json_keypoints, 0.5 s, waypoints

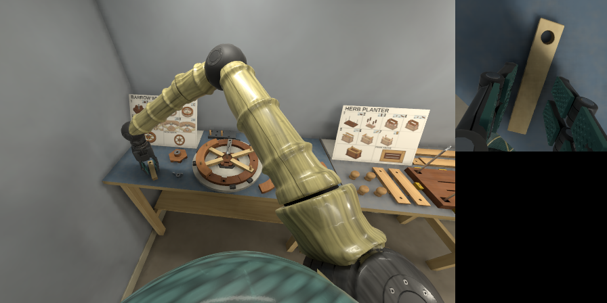R 793 101 19, 0 0 -100, 9 -100 0, 42. Base. Head -24 43. Camera 126 -34 645, 67 -30 -68, -41 -91 0
{"arm": {"points": [793.1, 101.2, 138.6, 790.2, 131.8, 18.5, 795.8, 69.8, 18.7]}, "base": [0.0, 0.0, 0.000], "head": [-0.424, 0.748]}

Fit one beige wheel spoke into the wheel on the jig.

{"arm": {"points": [792.2, 101.2, 127.3, 789.6, 131.9, 7.2, 795.2, 69.9, 7.3]}}
